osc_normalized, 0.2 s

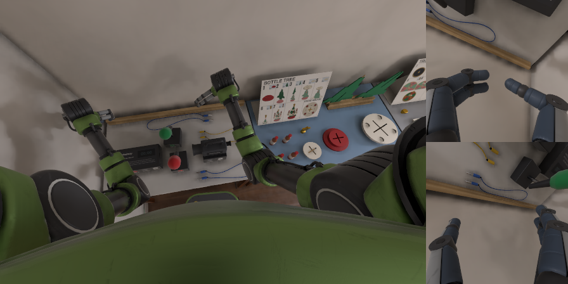R 624 -30 304, 19 46 -87, -56 78 28, 126, tips 0 -75 146, 12 74 147, -12 74 147. L 543 471 304, 48 -14 -87, -25 92 -29, 24, tips 0 21 130, 12 -20 131, -12 -20 131. Base. Camera 92 0 1042, 36 -3 -93, -9 -100 0

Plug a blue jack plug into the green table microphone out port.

[0.000, -0.002, 0.000, 0.000, 0.000, 0.000, -1.00, 0.000, 0.000, 0.000, 0.000, 0.000, 0.000, 0.000, 0.000, 0.000, 0.000, -0.002, 0.001, 0.000, 0.000, 0.000, 0.62, 0.000, 0.000, 0.000, 0.000, 0.000, 0.000, 0.000, 0.000, 0.000, 0.059, 0.112, -0.100]
